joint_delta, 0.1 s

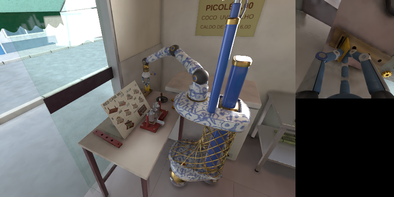R joints 39 63 39 68 -40 62 -85, 616 -191 105, 0 0 -100, 4 100 0, 2, tips 0 -13 146, 6 4 145, -6 4 146. Torso joints 592. Base. Camera -50 1011 772, 41 -74 -53, -89 -46 -4

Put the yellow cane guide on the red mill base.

R501496501500502503499514t500521487i477486481m523485481 B500500500
